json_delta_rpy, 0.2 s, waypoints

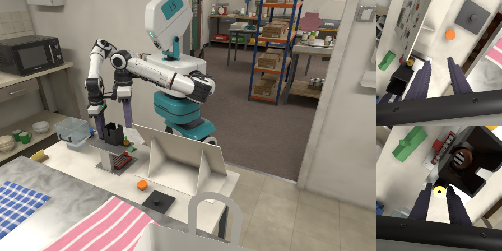R 494 -32 155, 0 0 -100, 66 75 0, 32. L 469 229 317, 0 0 -100, 53 85 0, 36. Base. Camera 889 1083 810, -57 -66 -48, -76 66 0

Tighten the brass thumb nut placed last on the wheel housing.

{"right": {"position": {"x": 0.6, "y": -0.3, "z": -0.1}, "rotation": {"roll": 0.0, "pitch": 0.1, "yaw": 27.8}}, "left": {"position": {"x": -0.1, "y": 0.1, "z": -0.3}}, "base": {"forward": -0.1, "left": 0.0, "turn_left": 0.0}}
